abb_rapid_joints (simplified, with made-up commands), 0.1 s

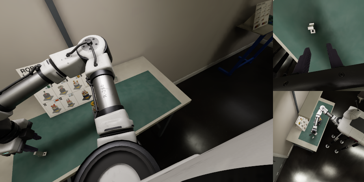R joints 9 107 -96 119 102 -77 25, 508 326 966, -1 -1 -100, 99 -12 0, 38. Torso joints 684. Base. Head -21 51. Camera 241 -27 1470, 59 -22 -78, -36 -93 0
MoveAbsJ [8.9,106.6,-95.9,119.3,102.3,-77.1,25.2], v10, fine, tool0;
g_MoveTo 37.6;
Set_torso [684.5];
Set_base [0.0,0.0,0.0];
Set_head [-20.9,51.0];

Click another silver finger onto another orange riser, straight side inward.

MoveAbsJ [2.8,104.3,-100.1,115.9,99.0,-74.7,33.3], v300, fine, tool0;
